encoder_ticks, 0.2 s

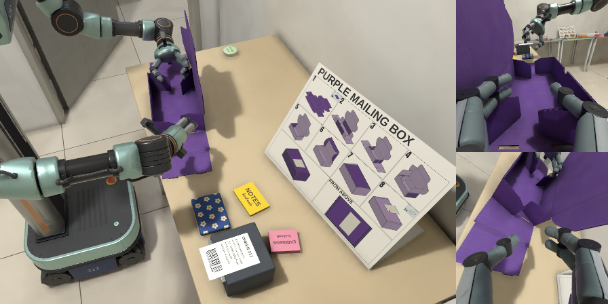R joints -11 54 96 106 -61 -44, 455 -322 913, 35 73 -58, 71 20 68, 39, tips 0 -28 146, 12 27 146, -12 28 146. L joints 18 -3 59 80 -91 -19, 482 -24 882, -7 -99 -11, -99 8 -11, 58, tips 0 36 145, 12 -39 146, -12 -39 146. Torso joints 752. Base. Camera 384 -1003 1623, 18 62 -76, 96 -29 -1
1921,2658,3142,3252,1354,1549,39,0,-28,146,12,27,146,-12,28,146,2256,2012,2715,2962,1012,1827,58,0,36,145,12,-39,146,-12,-39,146,752,0,0,2048

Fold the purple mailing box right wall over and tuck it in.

1967,2656,3098,3229,1271,1329,39,0,-29,146,12,28,146,-12,28,146,2258,2015,2677,2972,1014,1797,61,0,39,145,12,-38,146,-12,-39,146,750,0,0,2048
